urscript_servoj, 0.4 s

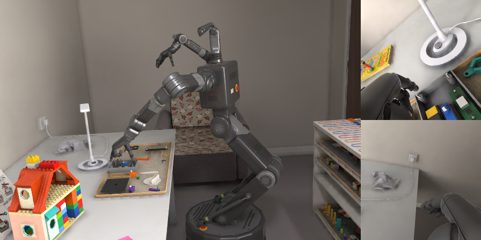R joints 105 61 -63 102 -82 83 -133, 461 -225 478, -5 41 -91, 99 12 0, 96, tips 15 -12 123, 21 106 124, 4 106 125, -13 107 122, -28 104 102. L joints 14 99 -51 104 42 -24 72, 366 552 73, 1 -2 -100, -93 -36 -1, 71, tips 15 12 123, 15 -105 124, 6 -44 74, -10 -40 66, -21 -39 60. Torso joints 285. Base. Camera -648 1992 696, 41 -88 -24, -91 -40 -7
servoj([1.8356, 1.0655, -1.0989, 1.7855, -1.4283, 1.4428, -2.3167]) # right
rq_move(0) # right
set_thumb([0.015, -0.012, 0.123]) # right
set_index([0.021, 0.106, 0.124]) # right
set_middle([0.004, 0.106, 0.125]) # right
set_ring([-0.013, 0.107, 0.122]) # right
set_little([-0.028, 0.104, 0.102]) # right
servoj([0.2453, 1.7292, -0.8853, 1.8205, 0.7245, -0.4115, 1.2484]) # left
rq_move(66) # left
set_thumb([0.015, 0.012, 0.123]) # left
set_index([0.015, -0.105, 0.124]) # left
set_middle([0.006, -0.044, 0.074]) # left
set_ring([-0.010, -0.040, 0.066]) # left
set_little([-0.021, -0.039, 0.060]) # left
set_torso([0.285])
set_base([0.000, 0.000, 0.0000])

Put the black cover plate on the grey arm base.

servoj([0.1645, 1.7473, -0.7717, 1.7268, 1.0690, -0.4049, 0.9147]) # left
rq_move(126) # left
set_thumb([0.015, -0.004, 0.124]) # left
set_index([0.015, -0.088, 0.122]) # left
set_middle([0.006, -0.044, 0.075]) # left
set_ring([-0.010, -0.040, 0.065]) # left
